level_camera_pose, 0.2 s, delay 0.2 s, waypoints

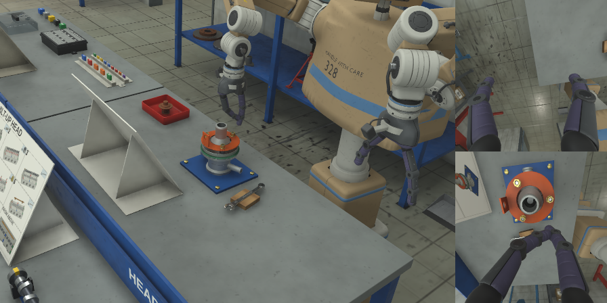R 55 755 1372, 0 100 -1, 87 1 50, 0, tips 0 26 136, 0 33 156. L 350 579 851, 0 100 0, -50 0 87, 126, tips 0 75 146, 0 -74 147. Base. Camera 961, 3 53 85, 100 -6 0
R514689593500600499587501550000t500500500i500500500 L587645463500600500450500587126t500500500i500500500 B500500500

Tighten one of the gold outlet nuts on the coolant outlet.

R514688594500600500590500544000t500505495i500486499 B500501500
